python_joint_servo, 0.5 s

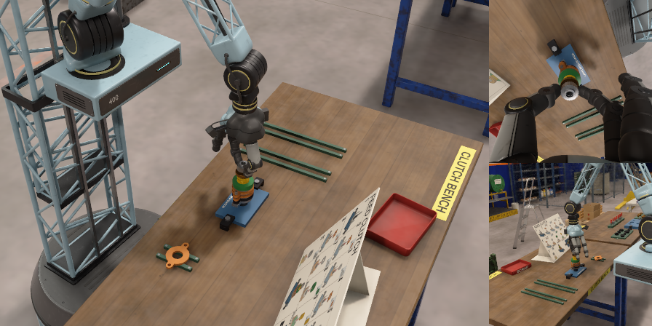R joints 16 25 19 127 -15 31 -139, 559 1 150, -1 0 -100, -89 46 1, 28, tips 0 -28 176, 30 95 177, 0 23 178, -30 95 177. Torso joints 607. Base. Camera 1299 -1072 1256, -43 63 -65, 82 58 1
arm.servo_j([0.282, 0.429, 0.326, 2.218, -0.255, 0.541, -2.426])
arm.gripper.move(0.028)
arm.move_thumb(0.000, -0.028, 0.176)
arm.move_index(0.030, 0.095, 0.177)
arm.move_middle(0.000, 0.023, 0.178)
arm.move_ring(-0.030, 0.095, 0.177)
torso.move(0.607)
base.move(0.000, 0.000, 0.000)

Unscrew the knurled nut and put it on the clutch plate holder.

arm.servo_j([0.408, 0.456, 0.480, 2.210, -0.388, 0.577, -2.889])
arm.gripper.move(0.012)
arm.move_thumb(0.000, -0.019, 0.173)
arm.move_middle(0.000, 0.007, 0.172)
